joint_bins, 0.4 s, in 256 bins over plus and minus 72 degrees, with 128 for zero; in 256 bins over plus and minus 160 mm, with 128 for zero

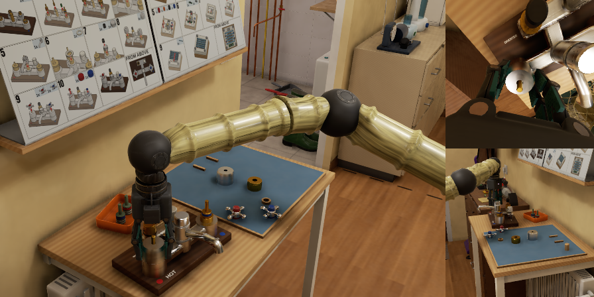R joints 110 17 75 67 111 89 -63, 902 -9 90, 1 0 -100, -94 -34 -1, 49. Torso joints 462. Base. Camera 577 797 781, 19 -87 -46, -97 -23 3

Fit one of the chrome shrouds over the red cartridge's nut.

129 128 128 127 128 129 128 161 128 128 128 128
